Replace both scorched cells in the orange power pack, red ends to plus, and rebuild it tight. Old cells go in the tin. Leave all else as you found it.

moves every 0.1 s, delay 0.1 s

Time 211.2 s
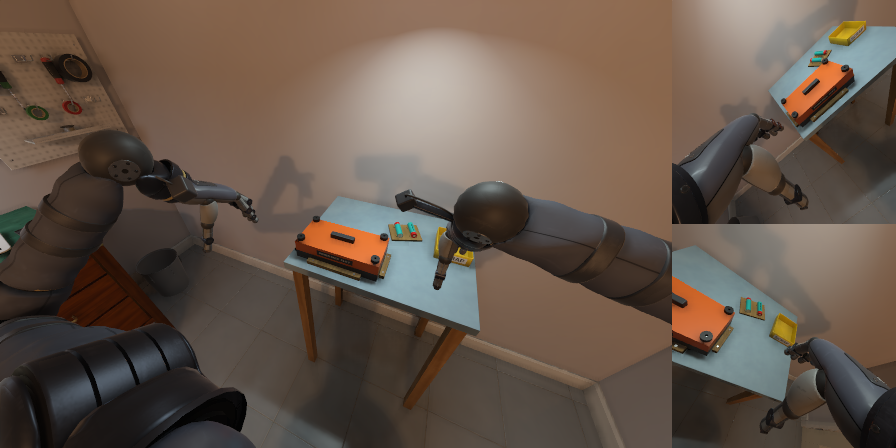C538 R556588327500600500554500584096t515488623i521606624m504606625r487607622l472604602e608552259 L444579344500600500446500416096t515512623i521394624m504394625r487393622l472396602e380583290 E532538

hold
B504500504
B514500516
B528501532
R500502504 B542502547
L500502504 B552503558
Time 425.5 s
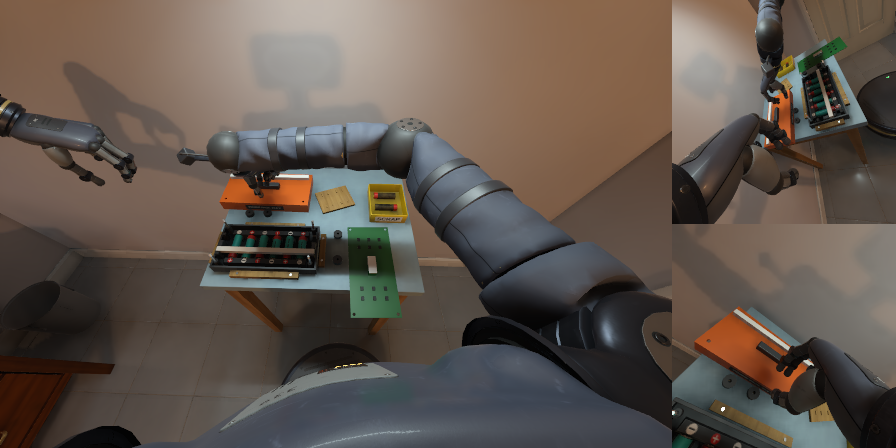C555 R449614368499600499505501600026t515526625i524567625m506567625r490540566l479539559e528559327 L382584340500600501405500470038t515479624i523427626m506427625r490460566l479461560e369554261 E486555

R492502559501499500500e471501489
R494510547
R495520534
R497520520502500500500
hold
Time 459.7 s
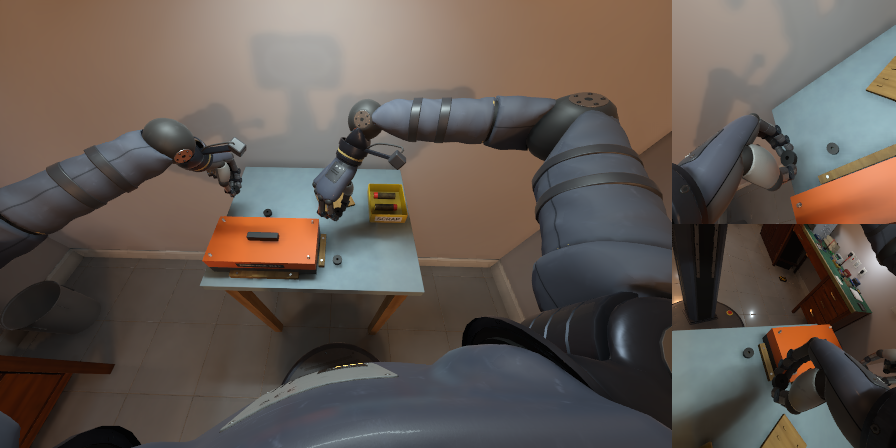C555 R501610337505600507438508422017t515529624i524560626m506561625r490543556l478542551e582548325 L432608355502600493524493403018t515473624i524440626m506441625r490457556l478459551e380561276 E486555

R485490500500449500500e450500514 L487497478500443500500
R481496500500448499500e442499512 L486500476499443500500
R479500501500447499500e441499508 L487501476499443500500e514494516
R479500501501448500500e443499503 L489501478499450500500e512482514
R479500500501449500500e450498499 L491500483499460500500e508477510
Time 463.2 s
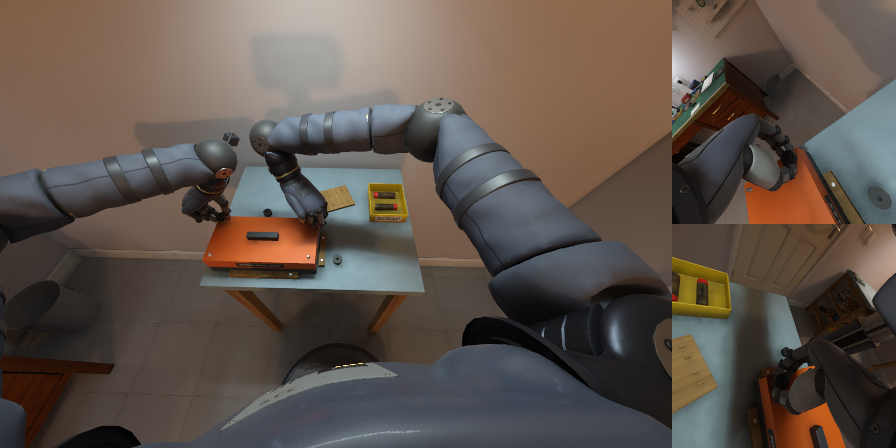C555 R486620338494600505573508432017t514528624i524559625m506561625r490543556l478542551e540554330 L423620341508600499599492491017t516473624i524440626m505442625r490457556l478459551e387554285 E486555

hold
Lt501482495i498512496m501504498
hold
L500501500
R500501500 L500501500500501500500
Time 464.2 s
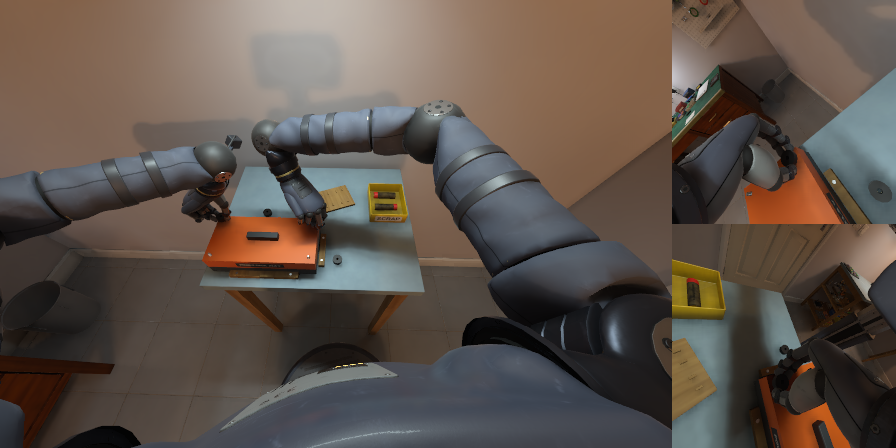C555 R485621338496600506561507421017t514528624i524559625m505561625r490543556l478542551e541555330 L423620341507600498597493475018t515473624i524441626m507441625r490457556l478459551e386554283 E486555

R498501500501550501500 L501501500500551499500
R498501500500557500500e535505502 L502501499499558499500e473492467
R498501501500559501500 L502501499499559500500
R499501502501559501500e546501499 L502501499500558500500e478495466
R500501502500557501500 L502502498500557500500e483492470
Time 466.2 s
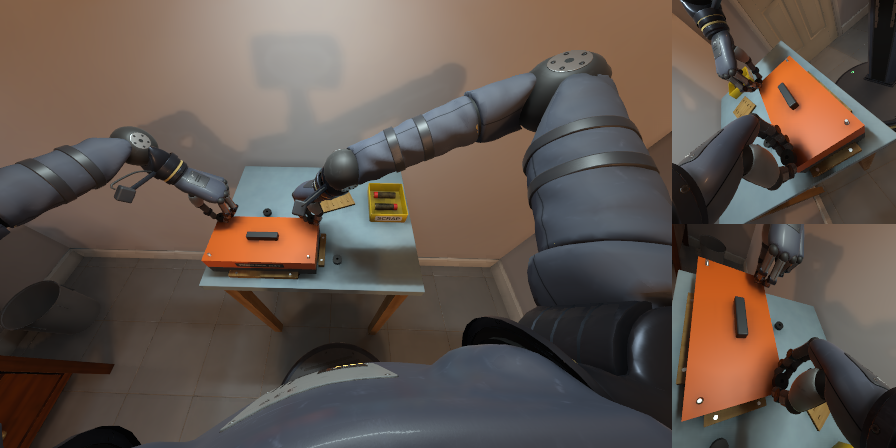C555 R484620338504600493436508577017t515529624i524560626m507562625r490543556l478542551e573539327 L424620341493600503403492522018t515472624i523439626m506440625r490457556l478459551e379555276 E486555

R502501499500557498500 L497502499499557501500
R502501499501559499500e457510507 L497502499500559501500e533498533
R502501499500559499500 L497501500500559501500
R502501498500559499500e457513502 L497501500499559501500e528494522
R501501498500548498500 L498501501499548501500
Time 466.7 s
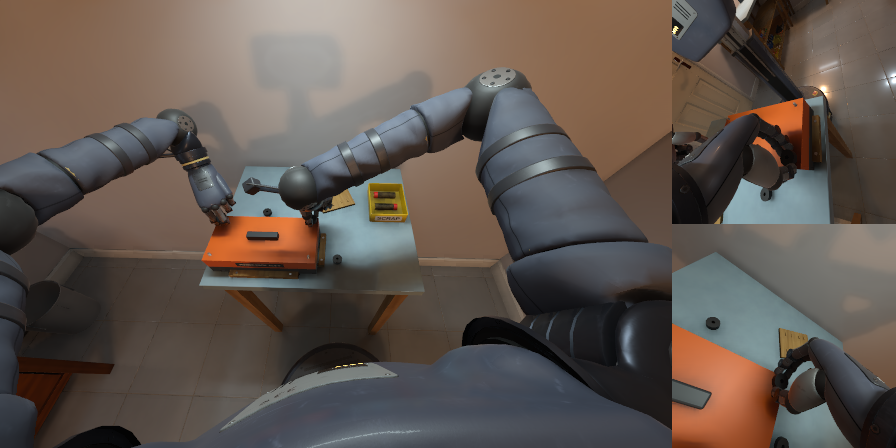C555 R485621338495600493538508592017t516529624i524560625m507561625r490543556l478542551e553545331 L424620340499600508473492596018t515472624i523439626m506440625r490457556l478459551e395554291 E486555

R500501498499525498500 L498501501500525501500
R500500498499507499500 L498501501500508501500
L499501501
hold
Rt501509498i498493498m500497500 L499501501501499500500t501491498i499508498m500503499
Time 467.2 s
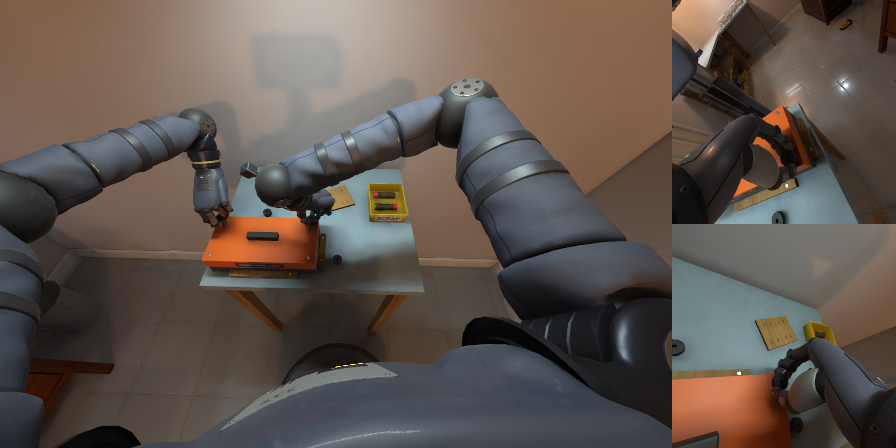C555 R485621338495600494557508582017t516529624i524560625m507561625r490543556l478542551e548547331 L424621340500600507496493600018t515472624i523439626m506440625r490457556l478459551e398554293 E486555

R500500498500498500500t500501500i500499500m500499500 L499501501501498500500t500499500i500501500m500501500
R500500498499494500500t500499500i500501500m500501500 L499501501500494500500t500501500i500499500m500499500
R500500499499486499500t500497500i500502500m500503500 L499501501500486500500t500503500i500498500m500497500
R499501499500473499500t500496499i499503499m500504499e514491500 L499501501500474500500t500503500i499497500m500496500
R499501499500457500500t500493500i500509500m500508500r500499502l500499501 L499501500500457500500t501506500i500490500m500492500r500501502l500501501e484503489
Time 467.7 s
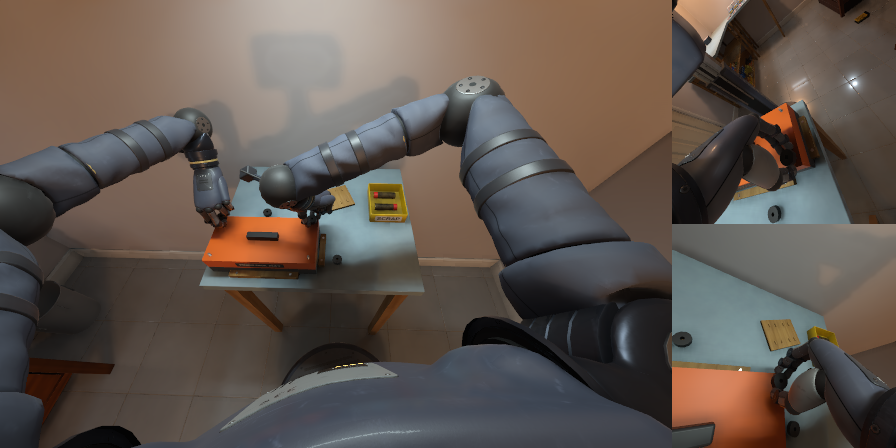C555 R485621338497600493538508592024t516525624i525563626m507565625r490543556l478542551e552545331 L423621341498600508475492596024t514475625i523436626m506436625r490457556l478459551e396555291 E486555

R499499500500446500500t499497500i499510499m500507500r500497503l500498503 L501500500501445500500t501504500i500491499m500491500r500502504l500501503
R500499500500442500500i499506500r500498507l501498506e545489496 L501499500501442500500t501501500i500495499r500501503
R501499499500442500500m500501500l500499504 L501498500500442500500m500498500r500501506l501501505
R500499499500444501500i500499500r500500503l500500502e537491492 L500499500500444499500t500499500
R500500500500448501500r500500502l500500502 L500500500500448499500r500501505l500500503e472497467
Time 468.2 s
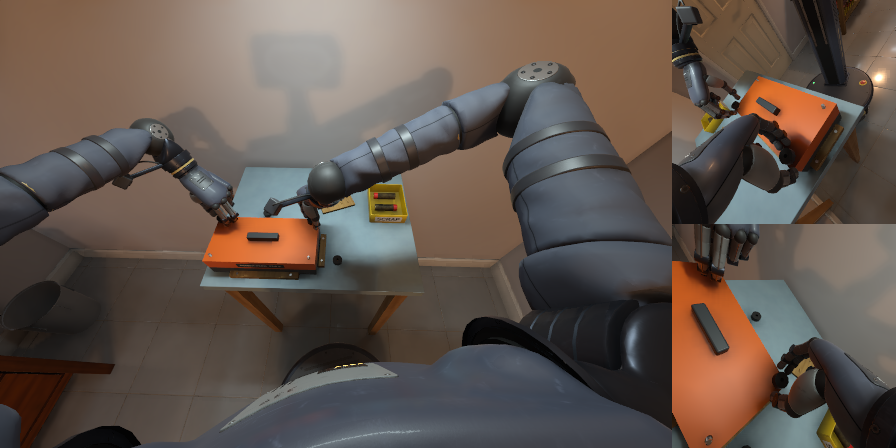C555 R485621338505600493441508580034t515522624i524572625m507571625r490541563l478540556e572541328 L423621341491600502404491527035t515478625i523428625m506428625r490459563l479461557e380556278 E486555

R500499501500457501500r500500502e512481493 L500499500501458499500r500500502l500500502
R500499500500466500500r500500502 L501499500501466499500r500500502l500500502
R500499500500470500500r500500502l501500501 L501499500500469499500
R500500500500470501500 L500500500500470500500
R499500501500470501500e507513501 L500500500500471500500e491485488
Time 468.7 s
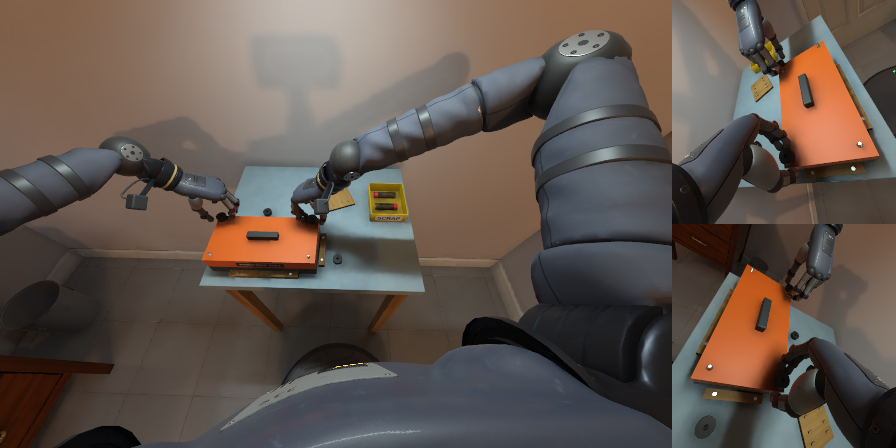C555 R485620338508600498404508526034t515522624i524571625m507571625r490541566l479540559e575533326 L424620341492600497408492461035t515478625i523428625m506428625r490460566l478461559e372552266 E486555

R500500501500471500500l500499501 L500500500500471500500
R502500500500470500500 L500499501500471500500
R501500499500469500500 L500500500500470500500
R500501499500468500500 L500500500500468500500
R499500499500467500500 L500500499500467500500
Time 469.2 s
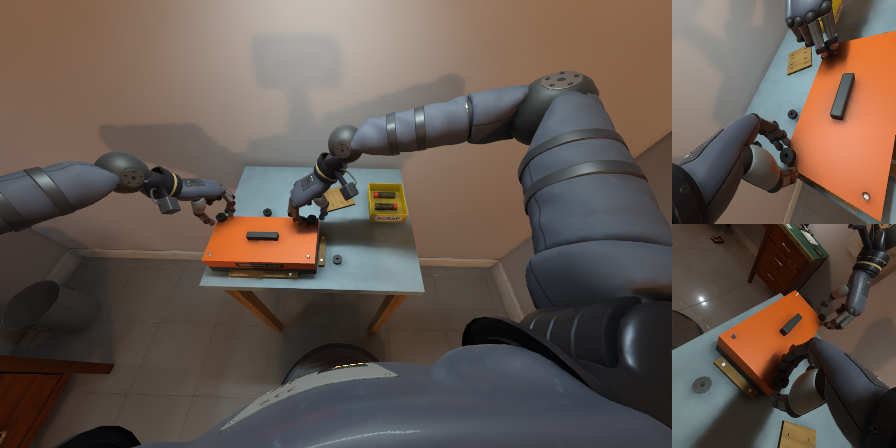C555 R485620338508600502405508470034t515522624i524571625m507571625r490541566l478539559e576547328 L423621341495600493443492418035t515478625i523428625m506428625r490460566l478461559e370544262 E486555

R500500500500466500500 L500500500500466500500e499498498
R501500500500464500500 L500500501500463500500
R500500499500461500500 L499500501500461500500
R500500500500459500500e470504504 L499499501501459500500
R500501500501452500500 L499500500501452500500
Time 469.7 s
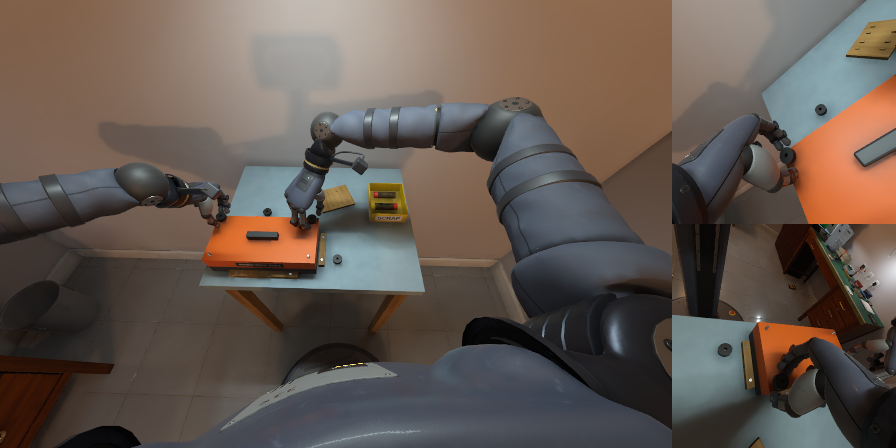C555 R485620338504600506446507416034t515522624i524571625m507571625r490541566l478539559e564554330 L423620341501600492508492401035t515478625i523428625m506428625r490460566l478461559e371545264 E486555

R501500500501445500500e456502503 L500501500500445500500
R501501500500442500500 L500501500500441500500e526504537
R501500501500441500500e459495498 L500500500500440500500
R501500500501441499500 L500499500499441500500
R501500500501444499500 L501499499499444500500
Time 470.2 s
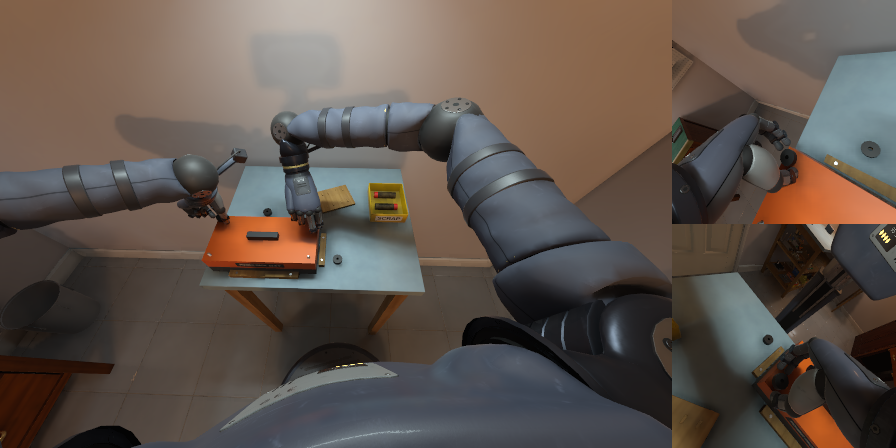C555 R485621337495600507547508412034t515522624i524571625m507571625r490541566l478539559e543554330 L423621341508600498591492459035t515478625i523428625m506428625r490460566l478461559e384548281 E486555

R500501500501463499500e482494498 L501501498499463501500
L501500499499485501500
R500499500500497500500 L500500499
R501499500500500500500
Rt500503500i500497500m500496500 Lt500496500i500503500m500504500
